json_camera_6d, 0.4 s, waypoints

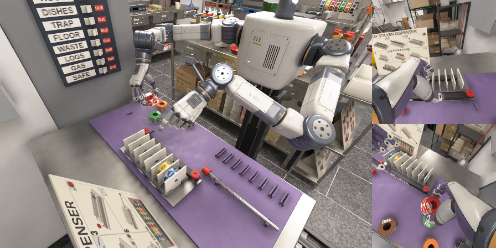R -148 -107 754, 34 76 55, -62 62 -47, 51, tips 15 13 124, 24 79 125, 7 80 126, -10 42 56, -22 42 52. L -58 -5 606, -56 56 61, 45 -42 79, 46, tips 15 -5 125, 15 -88 125, 6 -43 74, -10 -40 66, -21 -39 59. Base. Camera 568, 4 -76 -65
{"right": {"position": [-0.148, -0.107, 0.754], "rotation": [0.704, 0.182, -0.686, -0.622, 0.625, -0.472], "gripper": 0.051, "thumb": [0.015, 0.013, 0.124], "index": [0.024, 0.079, 0.125], "middle": [0.007, 0.080, 0.126], "ring": [-0.010, 0.042, 0.056], "little": [-0.022, 0.042, 0.052]}, "left": {"position": [-0.058, -0.005, 0.606], "rotation": [-0.698, -0.716, 0.018, 0.449, -0.418, 0.790], "gripper": 0.046, "thumb": [0.015, -0.005, 0.125], "index": [0.015, -0.088, 0.125], "middle": [0.006, -0.043, 0.074], "ring": [-0.010, -0.040, 0.066], "little": [-0.021, -0.039, 0.059]}, "base": [0.000, 0.000, 0.000]}

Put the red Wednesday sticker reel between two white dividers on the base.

{"right": {"position": [-0.122, -0.102, 0.693], "rotation": [0.446, 0.211, -0.870, -0.760, 0.602, -0.244], "gripper": 0.036, "thumb": [0.016, 0.027, 0.123], "index": [0.023, 0.072, 0.125], "middle": [0.006, 0.072, 0.124], "ring": [-0.011, 0.043, 0.055], "little": [-0.022, 0.042, 0.051]}, "left": {"position": [-0.055, -0.053, 0.629], "rotation": [-0.594, -0.778, -0.205, 0.296, -0.448, 0.844], "gripper": 0.046, "thumb": [0.015, -0.005, 0.125], "index": [0.015, -0.088, 0.125], "middle": [0.006, -0.043, 0.074], "ring": [-0.010, -0.040, 0.066], "little": [-0.021, -0.039, 0.059]}, "base": [0.000, 0.000, 0.000]}
